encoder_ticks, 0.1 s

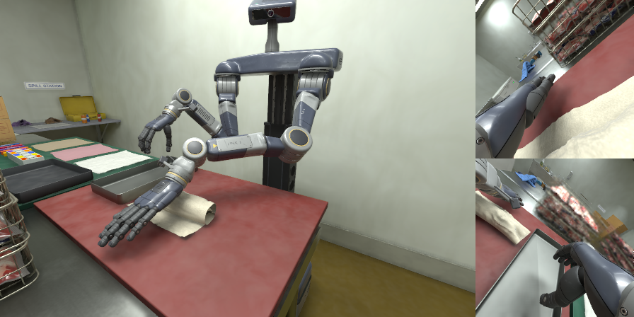R joints -35 31 51 120 -7 -94 -26, 490 -230 991, 18 0 -98, 98 2 18, 76, tips 15 1 124, 21 92 125, 4 92 125, -13 92 121, -28 94 107. L joints 3 57 -59 48 4 -50 53, 724 40 871, 27 5 -96, -96 1 -27, 29, tips 56 -104 74, 27 -143 97, 4 -153 102, -18 -144 98, -40 -123 85. Torso joints 594. Base. Camera 950 473 1206, -77 -56 -31, -58 81 0
1653,2399,2627,3415,1968,974,1748,76,15,1,124,21,92,125,4,92,125,-13,92,121,-28,94,107,2077,2696,1375,2592,2099,1479,2648,29,56,-104,74,27,-143,97,4,-153,102,-18,-144,98,-40,-123,85,594,0,0,2048

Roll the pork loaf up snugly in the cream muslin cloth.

1653,2399,2627,3415,1967,974,1748,75,15,2,124,21,92,125,4,92,125,-13,93,121,-27,94,107,2082,2697,1377,2607,2102,1466,2641,29,55,-104,75,27,-143,97,4,-153,102,-18,-145,98,-39,-123,85,594,0,0,2048
